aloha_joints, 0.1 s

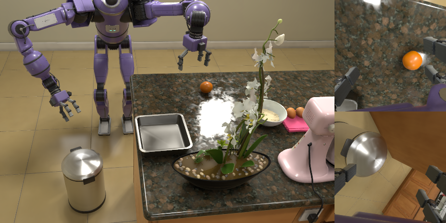R joints 94 85 -121 109 -73 -28 -123, 537 -263 595, 60 48 -64, 45 45 77, 128. L joints 139 78 -88 61 -77 102 -141, 700 383 1050, 3 0 -100, -42 91 -1, 128. Torso joints 287. Camera 2033 -1 1916, -75 16 -65, 15 99 7
[2.433, 1.364, -1.537, 1.067, -1.344, 1.788, -2.462, 1.00, 1.636, 1.487, -2.117, 1.899, -1.274, -0.488, -2.145, 1.00, 0.287]

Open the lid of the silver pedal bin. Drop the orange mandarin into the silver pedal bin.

[2.415, 1.332, -1.547, 0.950, -1.390, 1.772, -2.543, 1.00, 1.465, 1.347, -2.066, 1.773, -1.211, -0.692, -2.133, 1.00, 0.287]
